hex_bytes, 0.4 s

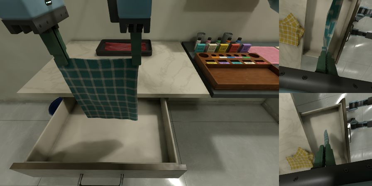R -6 139 253, 0 100 0, 0 0 -100, 4. L -180 141 255, 0 100 0, 0 0 -100, 3. Base. Head 0 45. Camera 1202, 0 71 71, 100 0 0

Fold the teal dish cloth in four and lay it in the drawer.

9B095F8A7812814807F549B69608A2800800800F7D800800800800800
